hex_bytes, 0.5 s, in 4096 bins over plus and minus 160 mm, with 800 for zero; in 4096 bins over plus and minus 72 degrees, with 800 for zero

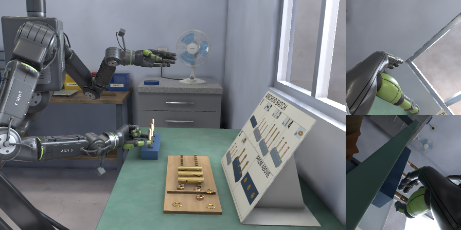R -84 378 1198, 99 4 16, -17 4 99, 26, tips 15 26 124, 24 67 125, 6 67 125, -10 39 64, -21 39 59. L -24 86 1422, 87 10 -48, -49 5 -87, 96, tips 15 12 123, 21 -106 124, 4 -106 125, -13 -107 122, -28 -104 102. Base. Camera 441, 0 23 97, 100 -2 0

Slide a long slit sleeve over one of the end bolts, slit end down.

59B7C568C7FF808802B8C8008008008008008008008008008018068108008008008028047FC800800800000800800800800800800800800800800800800800800800800800800
